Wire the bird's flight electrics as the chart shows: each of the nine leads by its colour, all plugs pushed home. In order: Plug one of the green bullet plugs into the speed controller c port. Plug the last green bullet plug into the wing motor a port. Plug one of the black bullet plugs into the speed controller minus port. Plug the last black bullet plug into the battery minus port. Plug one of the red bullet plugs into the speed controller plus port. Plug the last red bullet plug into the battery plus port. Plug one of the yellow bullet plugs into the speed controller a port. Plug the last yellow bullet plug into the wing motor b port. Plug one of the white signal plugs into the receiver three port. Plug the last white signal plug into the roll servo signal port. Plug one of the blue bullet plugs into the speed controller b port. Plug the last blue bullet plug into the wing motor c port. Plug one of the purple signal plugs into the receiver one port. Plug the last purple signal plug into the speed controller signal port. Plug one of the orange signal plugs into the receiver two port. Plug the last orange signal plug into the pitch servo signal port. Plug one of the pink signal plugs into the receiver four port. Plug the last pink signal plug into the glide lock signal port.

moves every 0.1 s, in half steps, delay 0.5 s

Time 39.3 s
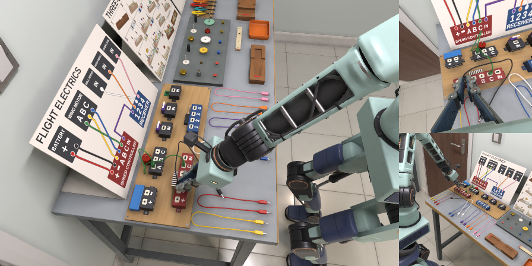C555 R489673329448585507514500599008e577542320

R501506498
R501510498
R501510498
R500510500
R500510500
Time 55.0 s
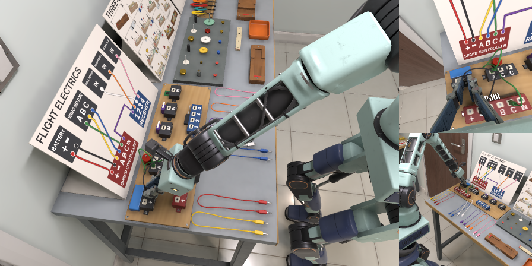C555 R468675327447584508514500599013e564551325

R550466492495500463500
R555474490493500462500
R558480489493500462500
R558486489493500462500
R558492489493500462500
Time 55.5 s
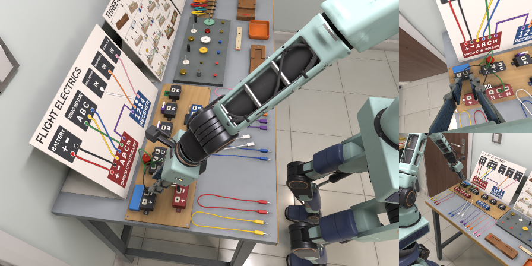C555 R475663327456590506514500599024e569542337

R560498490493500462500
R560500490493502462500
R560504490493502462500
R560508490495500463500
R560512490495500463500
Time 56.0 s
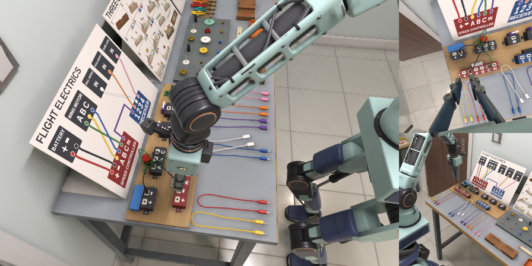C555 R490655324489599502514499599024e569541347

R558514489493500462500
R557516491493500462500
R557520491495500463500
R558524489495500463500
R557528491495500463500
